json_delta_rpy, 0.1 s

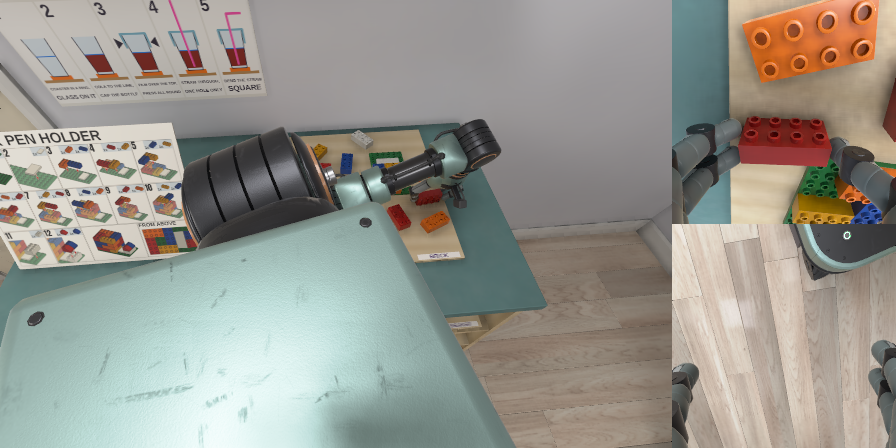R 249 -332 608, 0 0 -100, 34 94 0, 126, tips 0 -75 146, 12 74 147, -12 74 147. L 470 474 837, 3 30 -95, -99 12 0, 64, tips 0 41 146, 12 -40 147, -12 -40 147. Base. Head 71 55. Camera 75 68 1452, 19 54 -82, 94 -33 0

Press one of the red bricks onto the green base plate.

{"left": {"position": {"x": 0.2, "y": 0.8, "z": -0.5}, "grip": 0.36, "thumb": {"thumb_x": 0.0, "thumb_y": -1.4, "thumb_z": 0.0}, "index": {"index_x": 0.0, "index_y": 1.4, "index_z": 0.0}, "middle": {"middle_x": 0.0, "middle_y": 1.4, "middle_z": 0.0}}}
